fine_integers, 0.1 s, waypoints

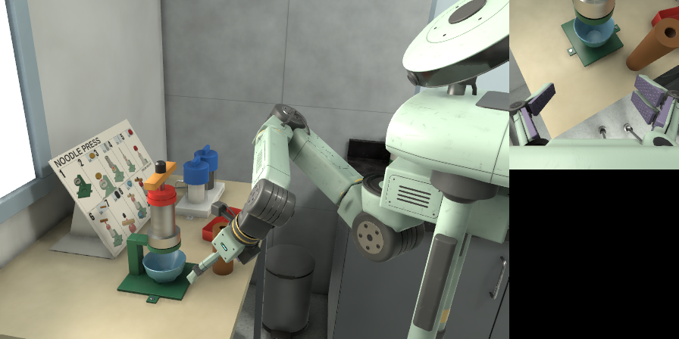R 517 217 120, 57 -5 -82, -9 -100 0, 120. Base. Camera 45 782 644, 52 -77 -37, -82 -57 4
51726,21720,12026,29693,-1285,9326,11970,0,0,0

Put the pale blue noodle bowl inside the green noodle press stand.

done
